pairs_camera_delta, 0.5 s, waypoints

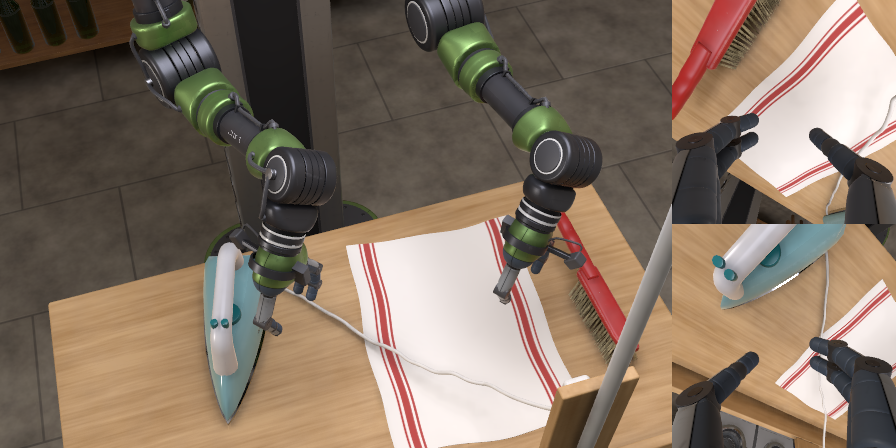R -66 121 1315, 9 60 80, 55 -70 46, 55, tips 0 -37 146, 12 36 147, -12 36 147. L 281 85 1398, 4 56 83, -60 67 -43, 55, tips 0 37 145, 12 -36 147, -12 -36 147. Camera 1299, -5 -61 -79

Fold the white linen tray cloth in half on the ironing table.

R: position x=+131 y=+6 z=+74 rotation rx=-3.4 ry=-25.0 rz=-30.3 grip=+1 thumb thumb_x=+0 thumb_y=+0 thumb_z=+0 index index_x=+0 index_y=+0 index_z=+0 middle middle_x=+0 middle_y=+0 middle_z=+0 | L: position x=+4 y=+6 z=+22 rotation rx=-4.4 ry=-24.0 rz=-34.6 grip=+1 thumb thumb_x=+0 thumb_y=+0 thumb_z=+0 index index_x=+0 index_y=+0 index_z=+0 middle middle_x=+0 middle_y=+0 middle_z=+0
